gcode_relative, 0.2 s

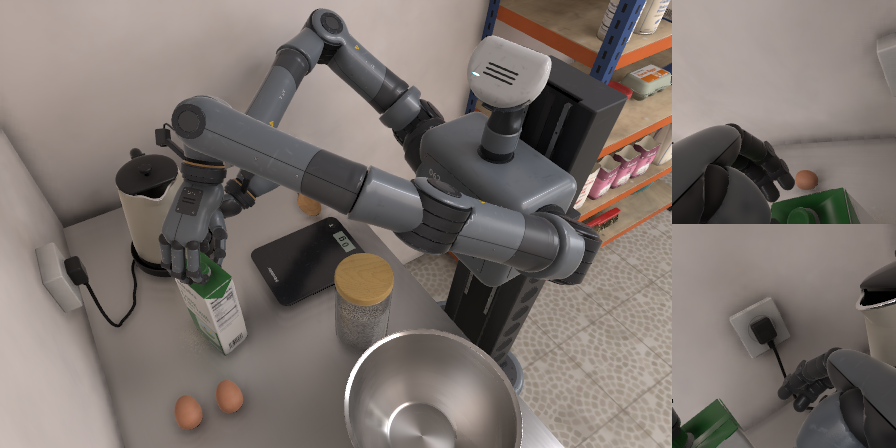R 629 -137 150, 54 69 -48, 78 -62 -1, 74, tips 17 1 123, 28 92 125, 6 92 124, -17 92 121. L 632 -65 231, 0 1 -100, -75 -66 0, 40, tips 17 -18 124, 26 -75 124, 6 -75 125, -15 -75 121. Camera 682 470 830, -34 -59 -73, -86 51 -1

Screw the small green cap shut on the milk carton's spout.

T1 G91 G1 X0.0 Y0.0 Z0.0 A0.0 B0.0 C0.0 S74.7
T2 G91 G1 X0.1 Y-0.4 Z-0.1 A0.0 B0.0 C0.0 S40.2
